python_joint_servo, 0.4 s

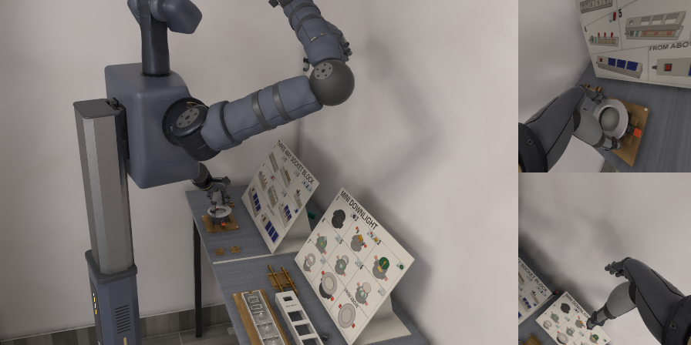R joints 126 43 -76 109 -94 97 -118, 475 -145 695, 15 1 -99, 99 6 15, 96, tips 15 -12 123, 21 106 124, 4 106 125, -13 107 122, -28 104 102. L joints 3 48 -58 116 -12 -80 106, 357 248 65, 6 -4 -100, -81 -59 -3, 84, tips 15 2 125, 24 -98 127, 6 -96 125, -10 -44 55, -22 -42 51. Torso joints 859. Base. Camera -387 -1243 1006, 47 77 -43, 86 -51 4
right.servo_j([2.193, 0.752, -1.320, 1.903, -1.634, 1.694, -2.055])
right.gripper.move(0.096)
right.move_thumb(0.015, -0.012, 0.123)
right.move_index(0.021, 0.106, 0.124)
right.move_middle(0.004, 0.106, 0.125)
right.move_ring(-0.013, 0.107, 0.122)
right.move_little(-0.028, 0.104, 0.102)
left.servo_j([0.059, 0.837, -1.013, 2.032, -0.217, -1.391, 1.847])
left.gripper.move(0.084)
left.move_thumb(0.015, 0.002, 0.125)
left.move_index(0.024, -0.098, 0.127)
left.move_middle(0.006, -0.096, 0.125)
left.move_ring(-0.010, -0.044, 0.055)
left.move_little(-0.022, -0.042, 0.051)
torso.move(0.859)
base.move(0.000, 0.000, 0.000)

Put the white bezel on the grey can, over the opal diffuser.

right.servo_j([2.192, 0.752, -1.321, 1.902, -1.634, 1.693, -2.056])
left.servo_j([0.071, 0.807, -1.021, 1.997, -0.219, -1.411, 1.823])
left.gripper.move(0.069)
left.move_thumb(0.015, -0.011, 0.126)
left.move_index(0.023, -0.096, 0.127)
left.move_middle(0.006, -0.085, 0.125)
left.move_little(-0.022, -0.042, 0.050)
